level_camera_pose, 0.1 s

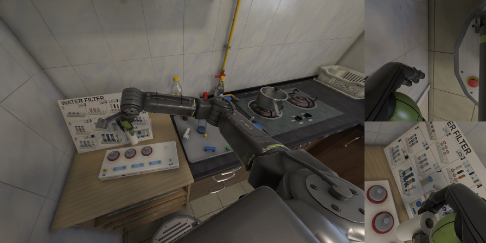R -240 418 357, 2 100 0, -81 2 59, 28, tips 15 24 124, 24 66 125, 6 68 126, -10 42 56, -22 42 51. L -234 957 -185, 54 61 -59, 69 -71 -10, 96, tips 15 12 123, 21 -106 124, 4 -106 125, -13 -107 122, -28 -104 102. Base. Head -25 45. Camera 1444, 0 71 71, 100 0 0
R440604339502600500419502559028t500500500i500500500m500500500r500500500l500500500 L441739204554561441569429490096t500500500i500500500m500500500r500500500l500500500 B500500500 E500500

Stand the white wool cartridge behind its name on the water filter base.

R428608336502600501415501553013t501520495i499492498m500490497r500499501l501499500 E501500
